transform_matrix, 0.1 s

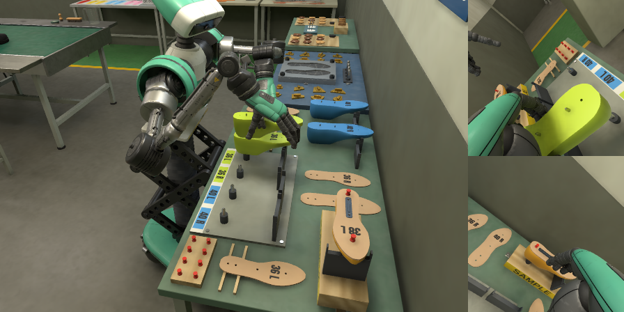R 429 -430 332, 0 0 -100, 100 0 0, 96, tips 15 -12 123, 21 106 124, 4 106 125, -13 107 122, -28 104 102. L 366 -167 238, 17 1 -99, 0 100 1, 53, tips 15 -14 124, 24 -80 126, 7 -84 125, -10 -42 56, -22 -41 51. Base. Camera 522 -1203 802, -20 80 -56, 97 23 -3
right matrix: 0.000 1.000 -0.001 0.429 1.000 0.000 0.000 -0.430 0.000 -0.001 -1.000 0.332; gripper: 0.096; thumb: 0.015 -0.012 0.123; index: 0.021 0.106 0.124; middle: 0.004 0.106 0.125; ring: -0.013 0.107 0.122; little: -0.028 0.104 0.102
left matrix: -0.986 -0.004 0.168 0.366 -0.003 1.000 0.009 -0.167 -0.168 0.009 -0.986 0.238; gripper: 0.053; thumb: 0.015 -0.014 0.124; index: 0.024 -0.080 0.126; middle: 0.007 -0.084 0.125; ring: -0.010 -0.042 0.056; little: -0.022 -0.041 0.051
base: 0.000 0.000 0.000

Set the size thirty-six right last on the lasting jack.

right matrix: 0.000 1.000 0.000 0.429 1.000 0.000 0.000 -0.430 0.000 0.000 -1.000 0.332
left matrix: -0.986 -0.003 0.168 0.349 -0.003 1.000 0.004 -0.191 -0.168 0.004 -0.986 0.213; gripper: 0.038; thumb: 0.017 -0.043 0.118; index: 0.023 -0.063 0.123; middle: 0.006 -0.070 0.123; little: -0.021 -0.041 0.051
base: 0.000 0.000 0.001
